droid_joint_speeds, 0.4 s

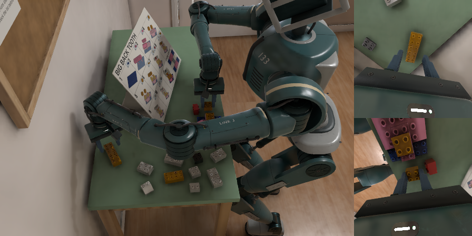R joints 79 24 -94 128 -102 89 6, 280 -40 761, -1 0 -100, 99 14 -1, 30. L joints 88 24 -94 54 91 -85 -25, 611 210 785, 0 1 -100, 81 58 0, 51. Torso joints 256. Base. Camera 268 843 1694, 10 -65 -76, -99 -12 -3

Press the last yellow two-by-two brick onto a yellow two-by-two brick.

[0.27, -0.42, 0.32, -0.17, 0.45, 0.23, 0.21, 0.82, 0.00, 0.00, 0.00, 0.00, 0.00, 0.00, 0.00, 0.53, 0.000, 0.000, 0.000, 0.000]
